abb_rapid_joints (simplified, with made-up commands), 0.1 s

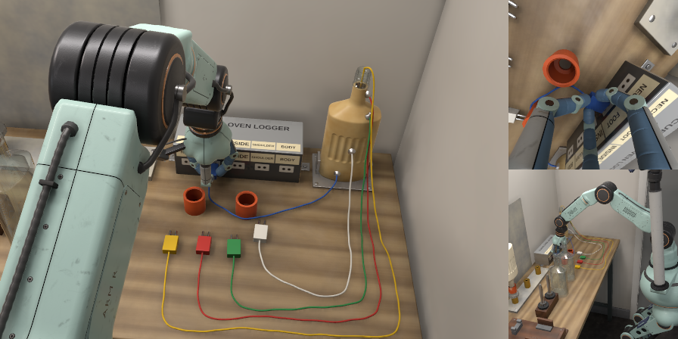R joints -9 44 79 0 36 -6, 616 111 48, 20 5 -98, 94 26 21, 16, tips 0 -13 143, 17 3 145, -18 2 145. Torso joints 257. Base. Camera -41 -185 776, 67 21 -71, 33 -94 3
MoveAbsJ [-9.4,44.4,79.0,-0.4,35.9,-6.2], v10, fine, tool0;
g_MoveTo 15.9;
Set_thumb [0.0,-13.3,142.8];
Set_index [16.7,2.8,144.7];
Set_middle [-17.6,1.9,145.1];
Set_torso [257.3];
Set_base [0.0,0.0,0.0];

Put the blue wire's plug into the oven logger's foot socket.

MoveAbsJ [-9.4,46.2,75.0,-0.3,37.3,-6.2], v200, fine, tool0;
g_MoveTo 19.1;
Set_thumb [0.0,10.1,128.7];
Set_index [-17.7,-10.5,118.5];
Set_middle [17.9,-10.3,117.9];
